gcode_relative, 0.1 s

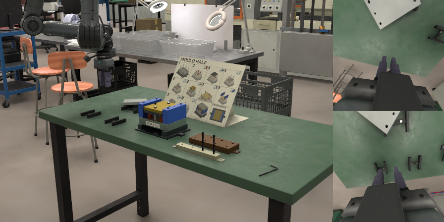R 189 0 154, 0 0 -100, 25 -97 0, 31. L 301 200 170, 0 0 -100, -94 -34 0, 14. Base. Camera -686 -1859 622, 53 80 -29, 83 -55 -2

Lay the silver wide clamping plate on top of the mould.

T1 G91 G1 X1.5 Y-0.6 Z-0.5 A0.0 B0.0 C0.5 S19.6
T2 G91 G1 X2.0 Y-0.6 Z-1.0 A0.0 B0.0 C-0.5 S19.6
